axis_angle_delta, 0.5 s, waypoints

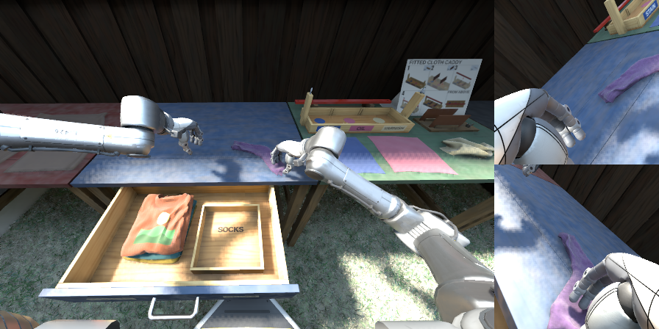R 594 -130 831, 7 11 -99, 86 51 11, 42, tips 14 22 134, 25 80 135, 7 80 135, -11 81 132. L 622 201 908, 10 -4 -99, -93 36 -10, 35, tips 14 -25 135, 25 -76 136, 6 -76 135, -12 -77 132. Base. Head 0 45. Camera 136 0 1302, 70 0 -71, 0 -100 0

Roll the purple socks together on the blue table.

right position: 1.2 0.8 0.4; rotation: -0.50 0.87 0.00 5.3; gripper: 4.4; thumb: 0.0 -0.1 0.0; index: 0.0 0.1 0.0; middle: 0.0 0.1 0.0; ring: 0.0 0.2 0.0
left position: 0.0 0.1 0.0; rotation: 0.92 0.20 -0.34 0.4; gripper: 3.5; thumb: 0.0 0.0 0.0; index: 0.0 0.1 0.0; middle: 0.0 0.1 0.0; ring: 0.0 0.1 0.0
base: 0.0 0.0 0.0
head: -0.2 -0.1
